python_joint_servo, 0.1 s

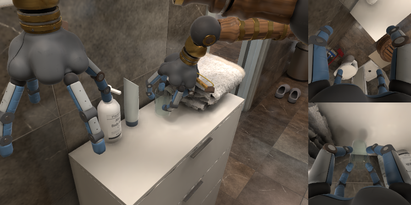R joints 42 76 -92 91 58 -71 2, 847 -194 76, 41 5 -91, 56 78 29, 65, tips 0 -42 179, 41 0 179, 0 43 180, -44 0 180. L joints -42 91 83 82 -90 -97 49, 786 210 248, 0 0 -100, 0 -100 0, 195, tips 0 110 179, 110 0 179, 0 -110 179, -110 0 179. Torso joints 264. Camera 401 393 565, 52 -63 -57, -75 -66 3
right.servo_j([0.726, 1.323, -1.608, 1.594, 1.016, -1.238, 0.028])
right.gripper.move(0.065)
right.move_thumb(0.000, -0.042, 0.179)
right.move_index(0.041, 0.000, 0.179)
right.move_middle(0.000, 0.043, 0.180)
right.move_ring(-0.044, 0.000, 0.180)
left.servo_j([-0.727, 1.591, 1.453, 1.437, -1.573, -1.687, 0.859])
left.gripper.move(0.195)
left.move_thumb(0.000, 0.110, 0.179)
left.move_index(0.110, 0.000, 0.179)
left.move_middle(0.000, -0.110, 0.179)
left.move_ring(-0.110, 0.000, 0.179)
torso.move(0.264)

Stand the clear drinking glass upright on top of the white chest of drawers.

right.servo_j([0.727, 1.323, -1.609, 1.596, 1.016, -1.239, 0.028])
right.gripper.move(0.050)
right.move_thumb(0.000, -0.038, 0.177)
right.move_index(0.035, 0.000, 0.176)
right.move_middle(0.000, 0.035, 0.176)
right.move_ring(-0.034, 0.000, 0.176)
